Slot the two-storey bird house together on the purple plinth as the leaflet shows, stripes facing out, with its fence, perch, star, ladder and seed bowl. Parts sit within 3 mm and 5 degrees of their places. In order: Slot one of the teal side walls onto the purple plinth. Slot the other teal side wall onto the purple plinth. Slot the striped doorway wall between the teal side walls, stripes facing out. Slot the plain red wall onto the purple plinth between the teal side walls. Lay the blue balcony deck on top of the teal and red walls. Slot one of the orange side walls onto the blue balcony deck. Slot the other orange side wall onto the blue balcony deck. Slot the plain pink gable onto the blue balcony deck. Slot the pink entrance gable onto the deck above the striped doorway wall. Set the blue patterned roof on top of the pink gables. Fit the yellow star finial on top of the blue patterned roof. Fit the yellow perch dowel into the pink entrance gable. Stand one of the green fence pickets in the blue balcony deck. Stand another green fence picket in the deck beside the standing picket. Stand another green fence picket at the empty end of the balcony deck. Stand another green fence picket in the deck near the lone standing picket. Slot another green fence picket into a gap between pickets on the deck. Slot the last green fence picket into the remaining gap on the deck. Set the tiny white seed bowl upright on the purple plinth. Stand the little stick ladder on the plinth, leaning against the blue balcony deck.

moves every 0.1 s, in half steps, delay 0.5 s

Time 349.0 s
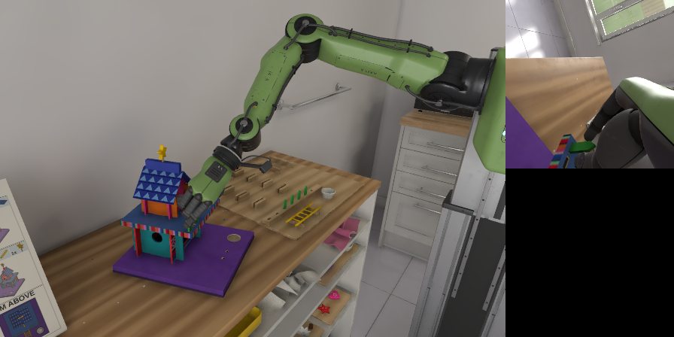C523 R470603419449586505478492403008t515530625i515563626m506544574r490540566e531514484

R502452502e501456504
R502462500e500460498
R502480500e500478498
hold
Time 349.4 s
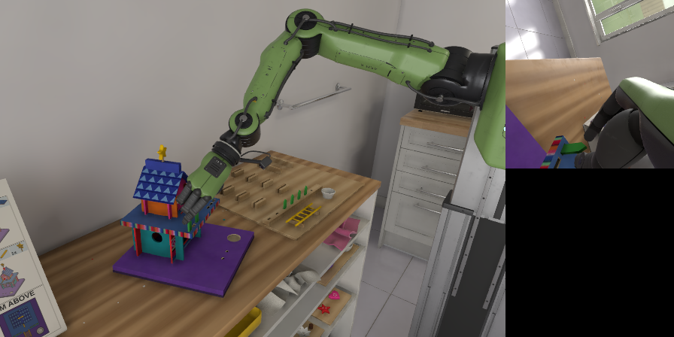C523 R470599418449586505478492403008t515530625i515563626m506544574r490540566e531511484

hold
hold
hold
hold
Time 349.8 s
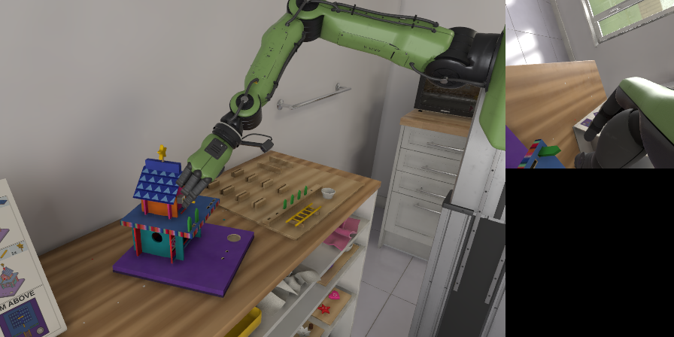C523 R470590418449586505478492403008t515530625i515563626m506544574r490540566e531501484

B496500500
B486500500
B473500500
B461500500
B451500500
